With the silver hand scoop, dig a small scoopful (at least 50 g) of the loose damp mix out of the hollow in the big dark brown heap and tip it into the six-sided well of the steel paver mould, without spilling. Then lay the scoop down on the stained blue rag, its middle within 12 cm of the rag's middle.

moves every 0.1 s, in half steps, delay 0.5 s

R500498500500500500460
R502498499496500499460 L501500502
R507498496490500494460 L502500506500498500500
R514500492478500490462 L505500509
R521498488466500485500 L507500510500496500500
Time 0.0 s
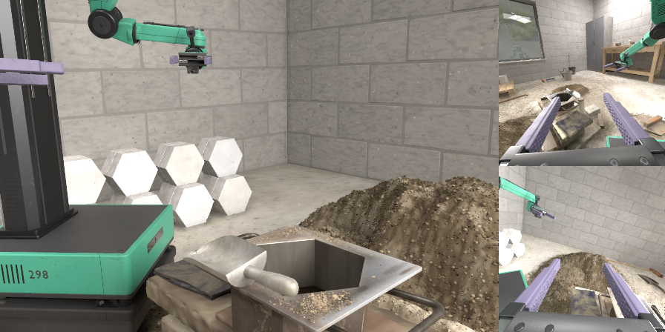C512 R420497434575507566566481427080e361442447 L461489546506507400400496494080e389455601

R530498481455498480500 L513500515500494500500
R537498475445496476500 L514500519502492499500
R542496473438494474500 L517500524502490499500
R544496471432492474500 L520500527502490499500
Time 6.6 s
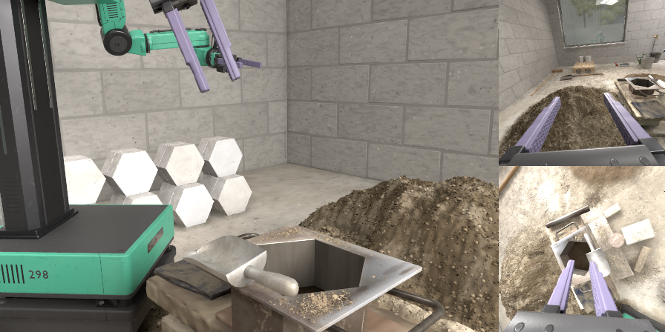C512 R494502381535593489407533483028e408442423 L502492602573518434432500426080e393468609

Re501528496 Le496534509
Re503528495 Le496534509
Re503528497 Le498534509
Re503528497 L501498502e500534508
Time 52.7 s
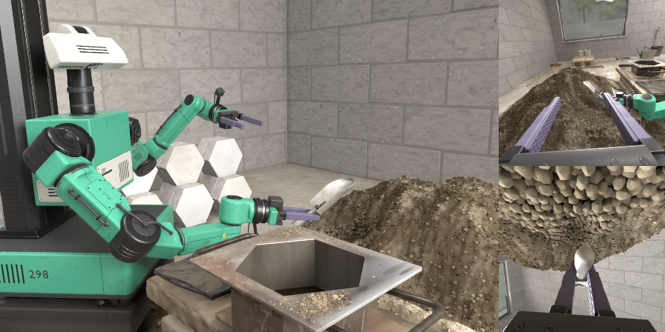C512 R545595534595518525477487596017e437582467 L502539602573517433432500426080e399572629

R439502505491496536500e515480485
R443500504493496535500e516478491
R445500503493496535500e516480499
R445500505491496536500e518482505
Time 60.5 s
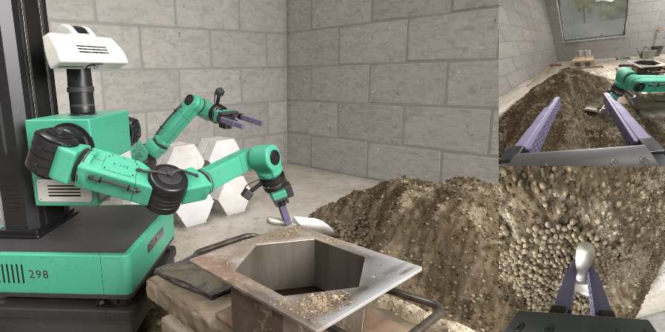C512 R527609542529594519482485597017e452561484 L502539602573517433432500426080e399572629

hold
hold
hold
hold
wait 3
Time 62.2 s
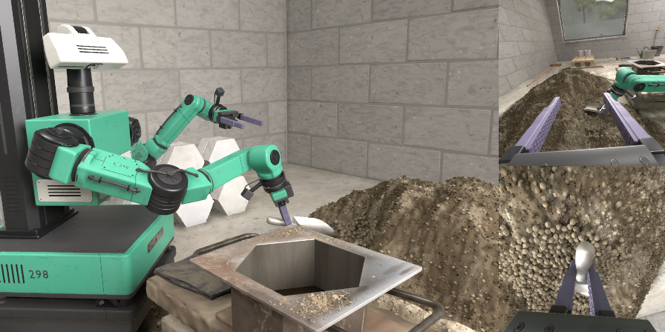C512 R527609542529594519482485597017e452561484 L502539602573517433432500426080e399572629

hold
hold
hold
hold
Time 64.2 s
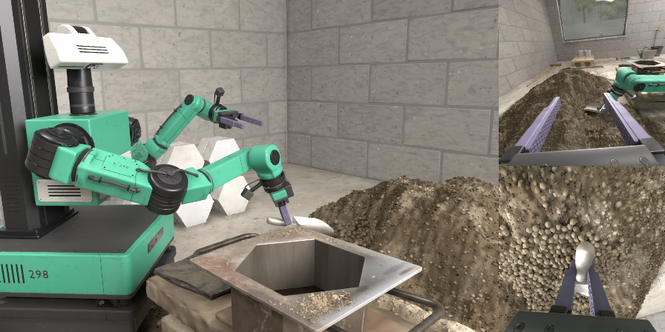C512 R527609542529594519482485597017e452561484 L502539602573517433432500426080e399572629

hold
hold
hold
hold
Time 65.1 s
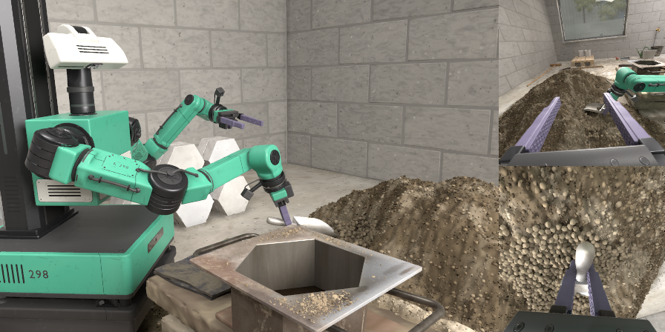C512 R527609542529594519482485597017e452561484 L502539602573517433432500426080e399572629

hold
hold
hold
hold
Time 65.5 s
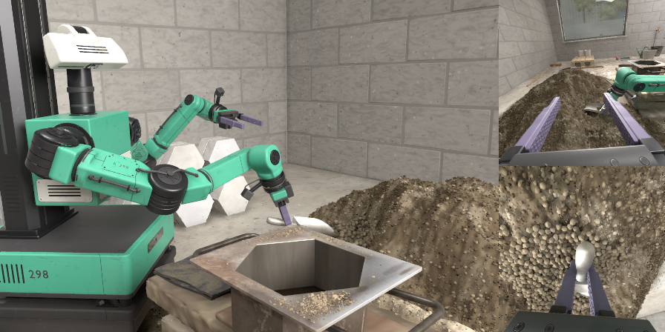C512 R527609542529594519482485597017e452561484 L502539602573517433432500426080e399572629

hold
hold
hold
hold
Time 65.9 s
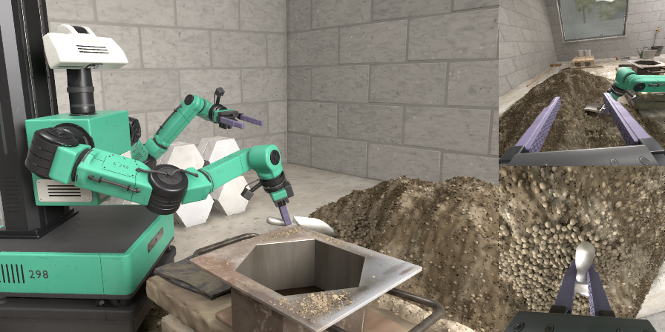C512 R527609542529594519482485597017e452561484 L502539602573517433432500426080e399572629

hold
hold
hold
hold
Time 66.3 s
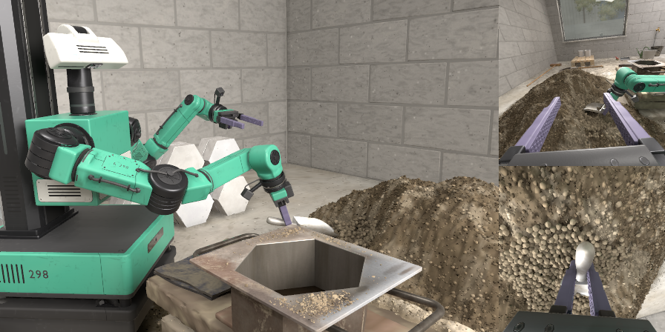C512 R527609542529594519482485597017e452561484 L502539602573517433432500426080e399572629

hold
hold
hold
hold
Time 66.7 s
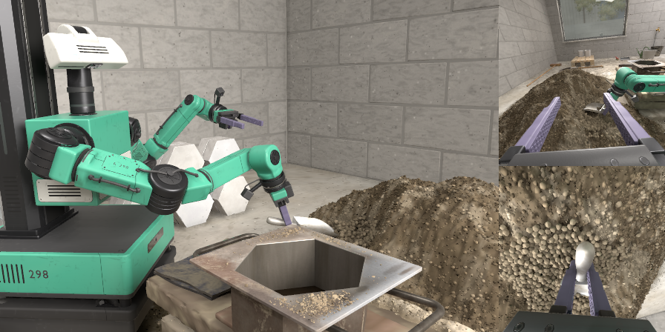C512 R527609542529594519482485597017e452561484 L502539602573517433432500426080e399572629

hold
hold
hold
hold
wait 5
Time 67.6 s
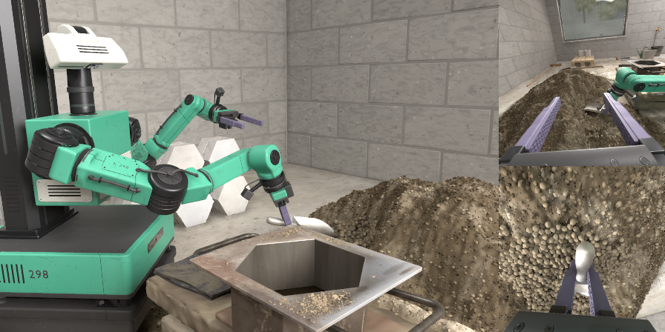C512 R527609542529594519482485597017e452561484 L502539602573517433432500426080e399572629

hold
hold
hold
hold
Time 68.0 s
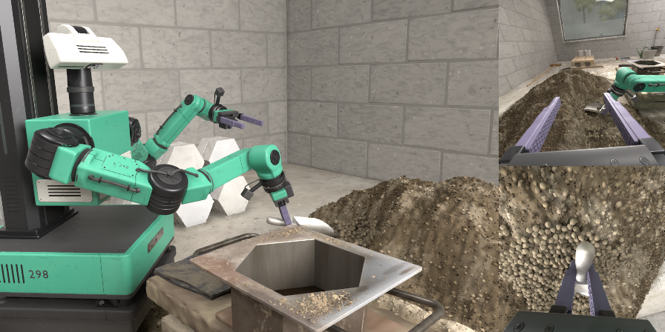C512 R527609542529594519482485597017e452561484 L502539602573517433432500426080e399572629

hold
hold
hold
hold
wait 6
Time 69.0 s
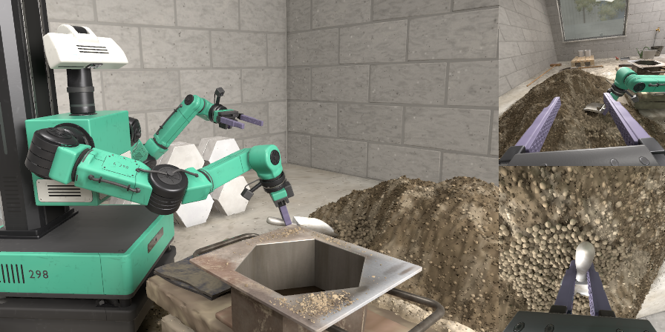C512 R527609542529594519482485597017e452561484 L502539602573517433432500426080e399572629

hold
hold
hold
hold
hold
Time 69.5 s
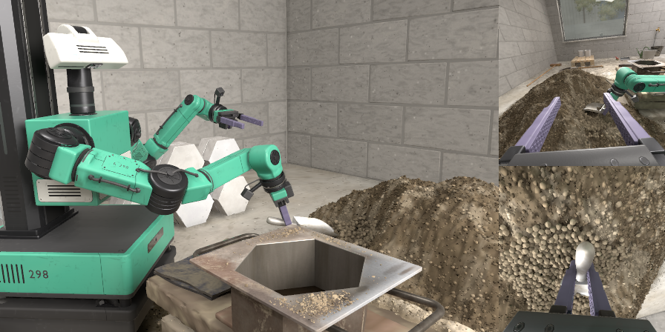C512 R527609542529594519482485597017e452561484 L502539602573517433432500426080e399572629

hold
hold
hold
hold
hold
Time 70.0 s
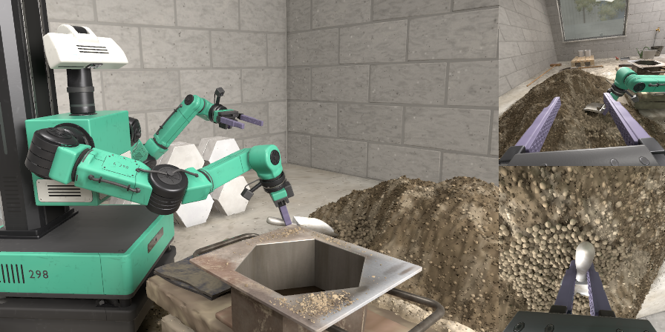C512 R527609542529594519482485597017e452561484 L502539602573517433432500426080e399572629

hold
hold
hold
hold
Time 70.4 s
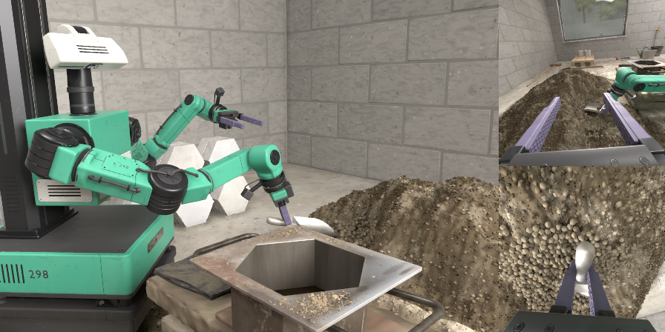C512 R527609542529594519482485597017e452561484 L502539602573517433432500426080e399572629

hold
hold
hold
hold
hold
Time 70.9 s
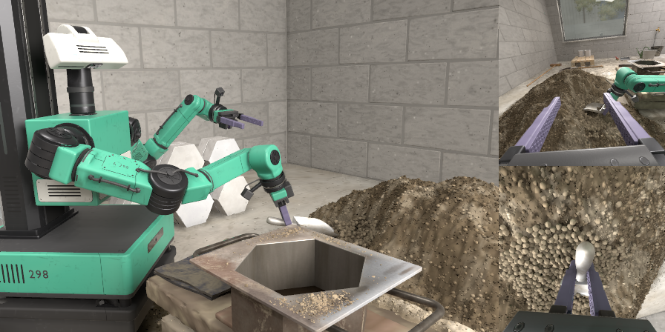C512 R527609542529594519482485597017e452561484 L502539602573517433432500426080e399572629

hold
hold
hold
hold
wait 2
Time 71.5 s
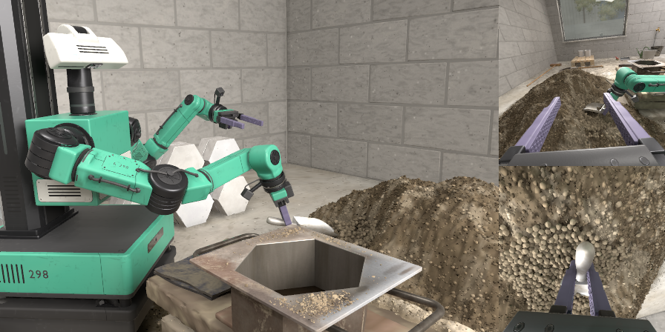C512 R527609542529594519482485597017e452561484 L502539602573517433432500426080e399572629

hold
hold
hold
hold
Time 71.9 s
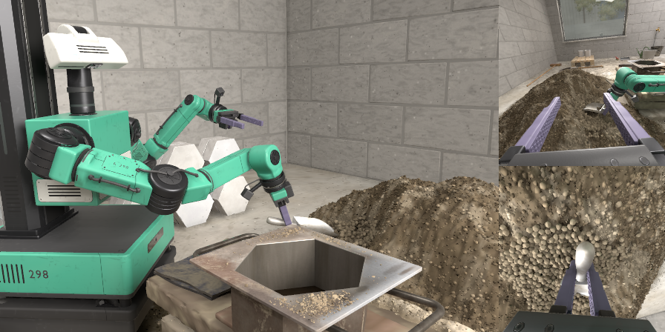C512 R527609542529594519482485597017e452561484 L502539602573517433432500426080e399572629

hold
hold
hold
hold
hold
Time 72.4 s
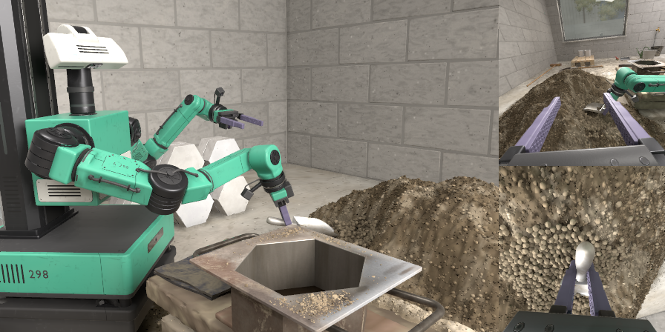C512 R527609542529594519482485597017e452561484 L502539602573517433432500426080e399572629

hold
hold
hold
hold
hold
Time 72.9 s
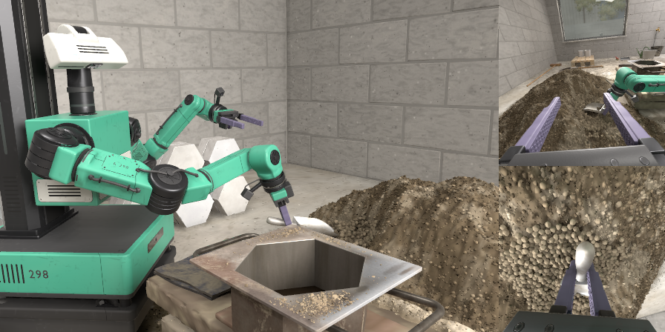C512 R527609542529594519482485597017e452561484 L502539602573517433432500426080e399572629

hold
hold
hold
hold
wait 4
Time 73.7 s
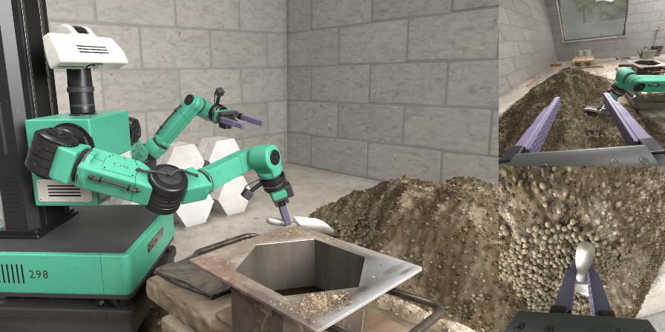C512 R527609542529594519482485597017e452561484 L502539602573517433432500426080e399572629

hold
hold
hold
hold
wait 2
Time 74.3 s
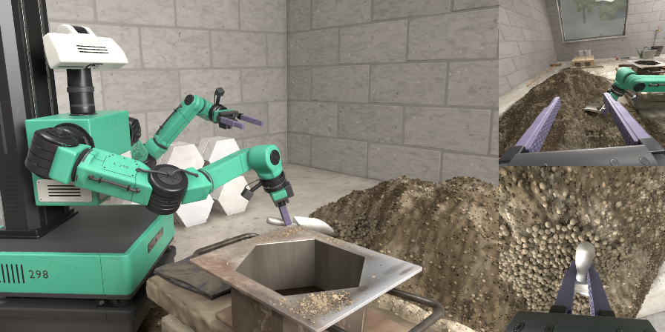C512 R527609542529594519482485597017e452561484 L502539602573517433432500426080e399572629

hold
hold
hold
hold
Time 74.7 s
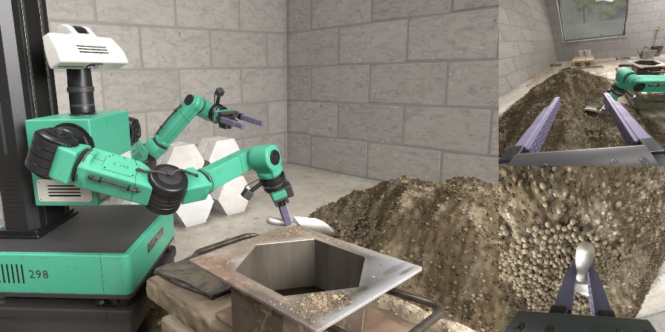C512 R527609542529594519482485597017e452561484 L502539602573517433432500426080e399572629

hold
hold
hold
hold
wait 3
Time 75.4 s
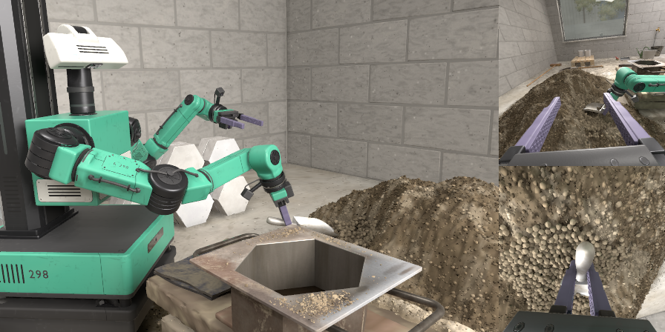C512 R527609542529594519482485597017e452561484 L502539602573517433432500426080e399572629

hold
hold
hold
hold
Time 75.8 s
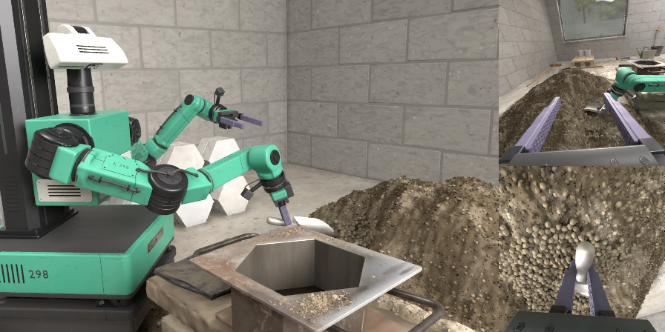C512 R527609542529594519482485597017e452561484 L502539602573517433432500426080e399572629

hold
hold
hold
hold
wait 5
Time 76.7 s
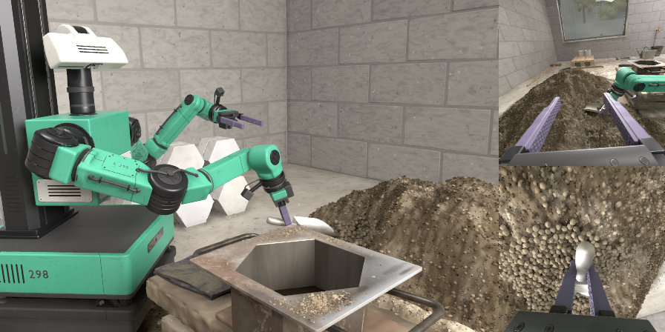C512 R527609542529594519482485597017e452561484 L502539602573517433432500426080e399572629

hold
hold
hold
hold
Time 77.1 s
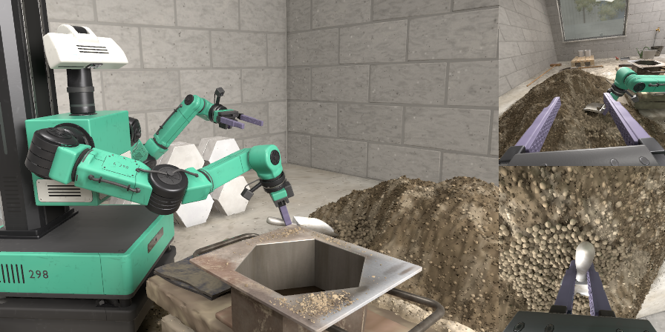C512 R527609542529594519482485597017e452561484 L502539602573517433432500426080e399572629

hold
hold
hold
hold
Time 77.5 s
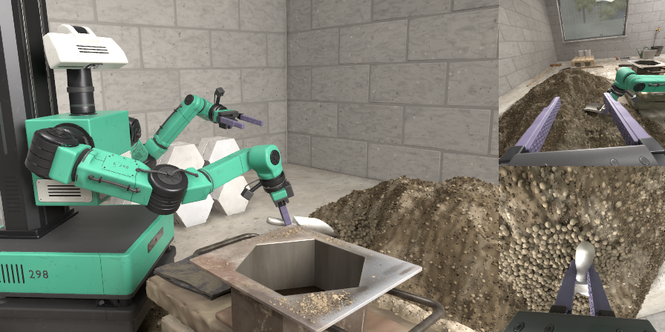C512 R527609542529594519482485597017e452561484 L502539602573517433432500426080e399572629

hold
hold
hold
hold
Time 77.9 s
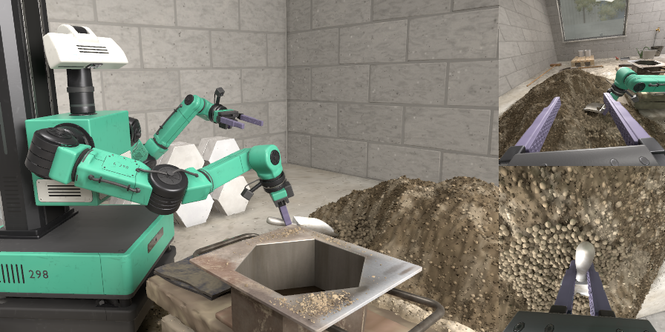C512 R527609542529594519482485597017e452561484 L502539602573517433432500426080e399572629

hold
hold
hold
hold
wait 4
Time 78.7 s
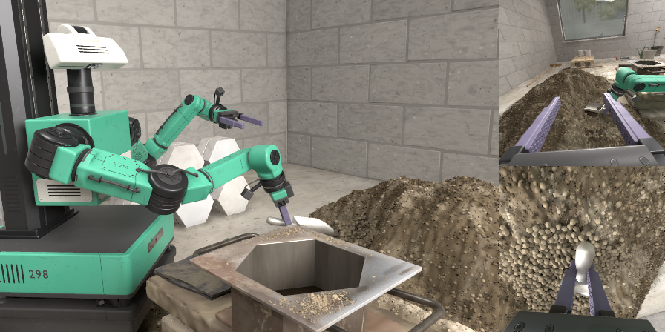C512 R527609542529594519482485597017e452561484 L502539602573517433432500426080e399572629

hold
hold
hold
hold
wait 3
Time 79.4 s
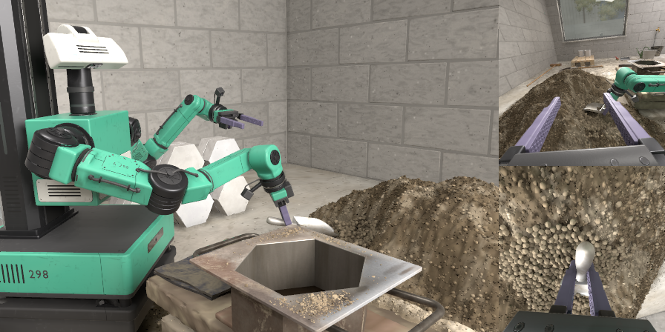C512 R527609542529594519482485597017e452561484 L502539602573517433432500426080e399572629

hold
hold
hold
hold
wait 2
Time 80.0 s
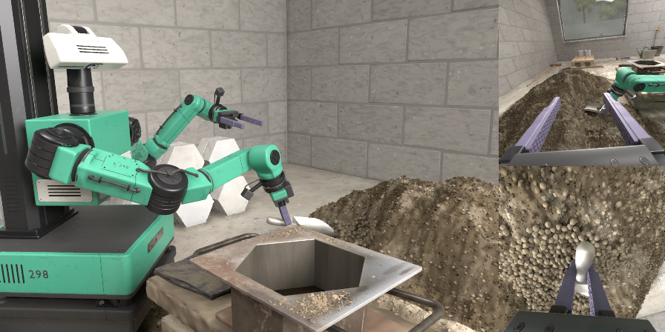C512 R527609542529594519482485597017e452561484 L502539602573517433432500426080e399572629

hold
hold
hold
hold
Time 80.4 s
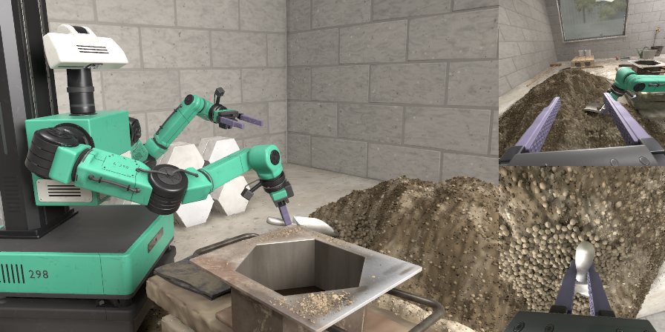C512 R527609542529594519482485597017e452561484 L502539602573517433432500426080e399572629

hold
hold
hold
hold
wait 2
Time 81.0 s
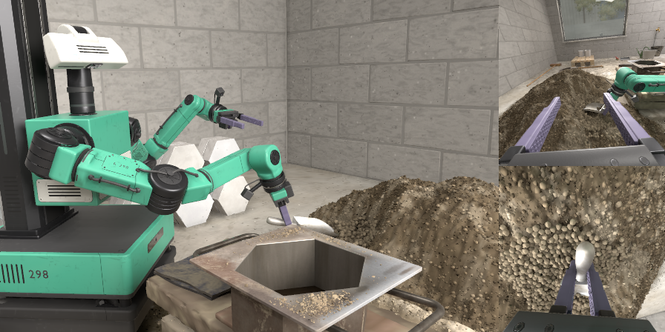C512 R527609542529594519482485597017e452561484 L502539602573517433432500426080e399572629

hold
hold
hold
hold
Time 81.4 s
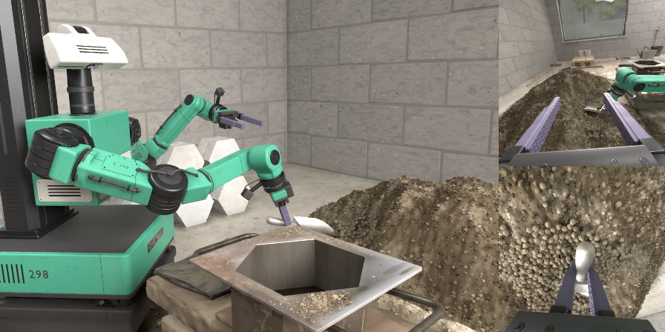C512 R527609542529594519482485597017e452561484 L502539602573517433432500426080e399572629

hold
hold
hold
hold
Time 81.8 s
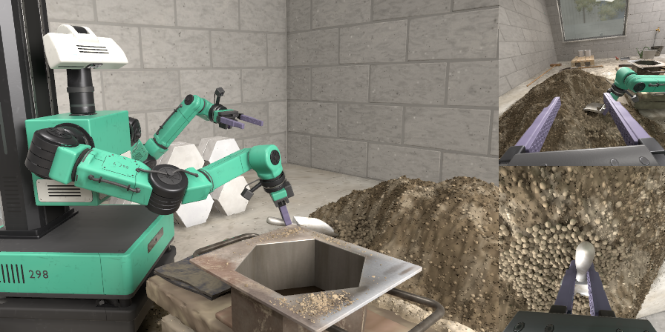C512 R527609542529594519482485597017e452561484 L502539602573517433432500426080e399572629

hold
hold
hold
hold
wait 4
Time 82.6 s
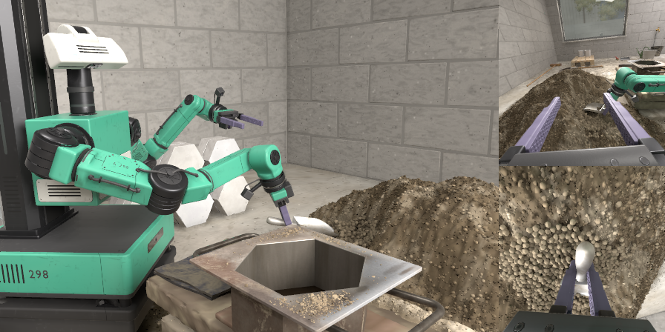C512 R527609542529594519482485597017e452561484 L502539602573517433432500426080e399572629

hold
hold
hold
hold
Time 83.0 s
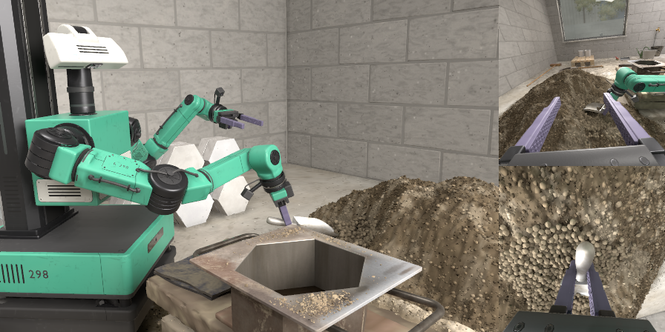C512 R527609542529594519482485597017e452561484 L502539602573517433432500426080e399572629

hold
hold
hold
hold
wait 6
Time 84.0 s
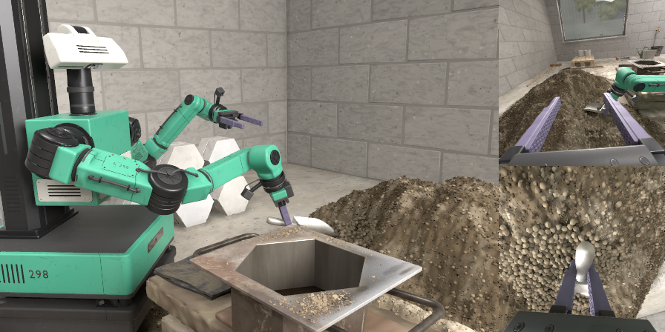C512 R527609542529594519482485597017e452561484 L502539602573517433432500426080e399572629

hold
hold
hold
hold
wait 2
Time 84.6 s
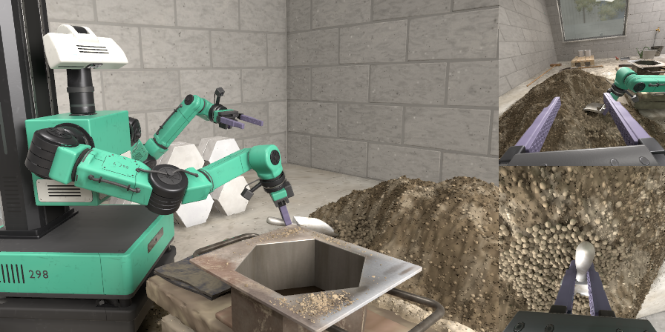C512 R527609542529594519482485597017e452561484 L502539602573517433432500426080e399572629

hold
hold
hold
R500502500501500498500
R500506500502500493500
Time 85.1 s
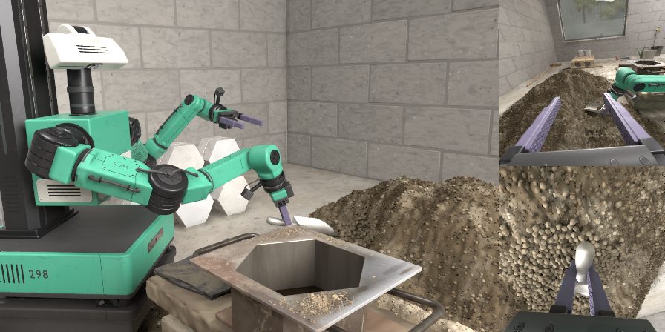C512 R527609542529594519482485597017e452561484 L502539602573517433432500426080e399572629

R500514500501500489500
R500518500502500485500
R499520498503500482500
R499520498503500482500
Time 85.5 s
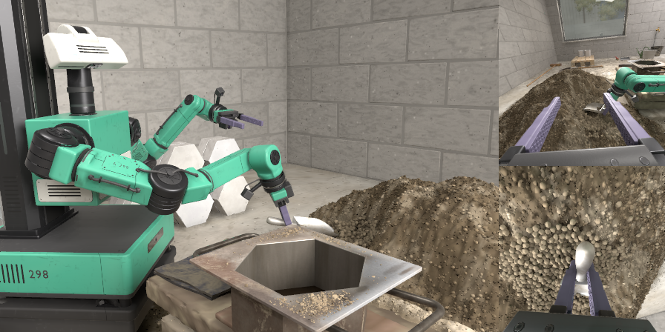C512 R527609542529594519482485597017e452561484 L502539602573517433432500426080e399572629

R500514500502500487500
R500508500502500493500
R500504500
R500500500499500498500
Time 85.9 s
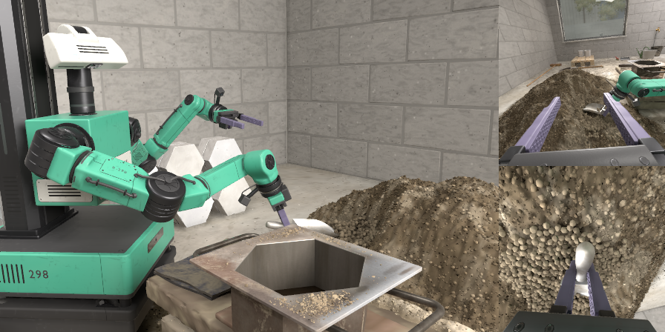C512 R527612542536591520481486597017e450565481 L502539602573517433432500426080e399572629

hold
hold
hold
hold
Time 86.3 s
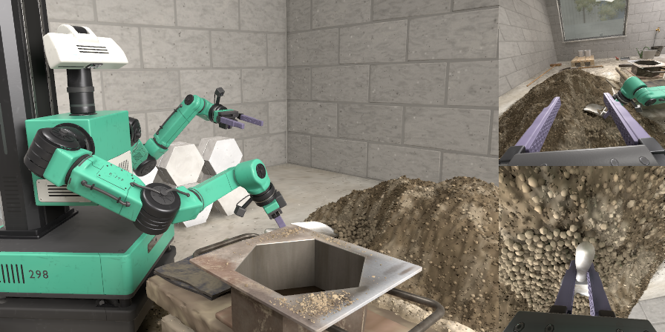C512 R527615541544587522480486597017e448570477 L502539602573517433432500426080e399572629

hold
hold
hold
hold
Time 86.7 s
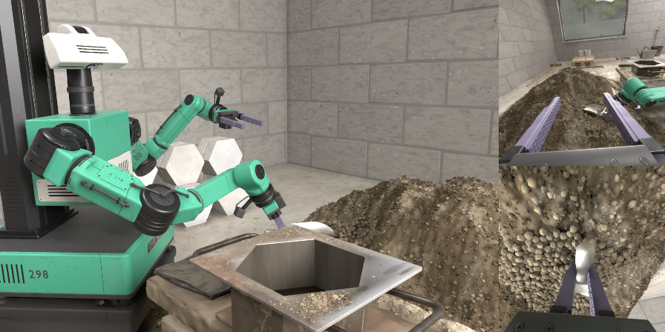C512 R527616541545587522480486597017e448570476 L502539602573517433432500426080e399572629

hold
hold
hold
hold
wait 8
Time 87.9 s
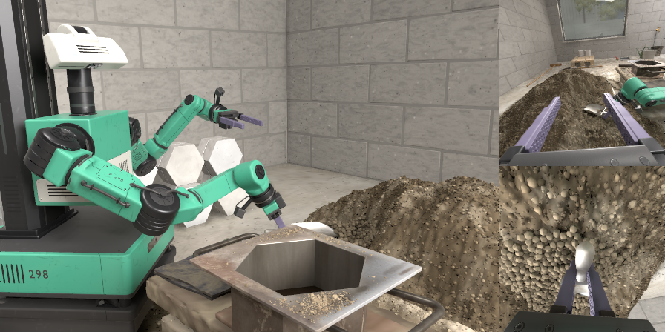C512 R527616542545587522480486597017e448570477 L502539602573517433432500426080e399572629

hold
hold
hold
hold
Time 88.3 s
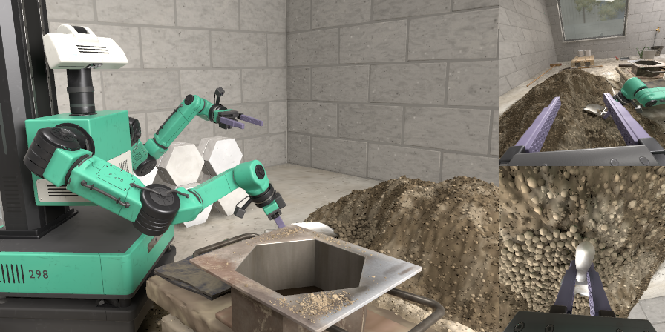C512 R527616542545587522480486597017e448570477 L502539602573517433432500426080e399572629

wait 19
R500500500500500500511
hold
hold
hold
hold
hold
R502498499501500498500
R501498498503500495500
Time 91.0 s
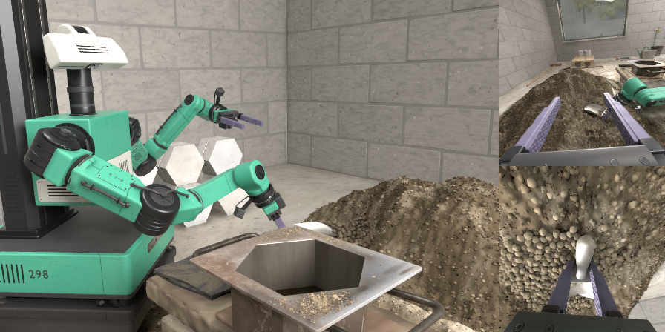C512 R527616542545587521480486597028e448570477 L502539602573517433432500426080e399572629

R501498498503502489500
R502498499502504479500e490514478
R504498499502504472500
R502498499504504470500
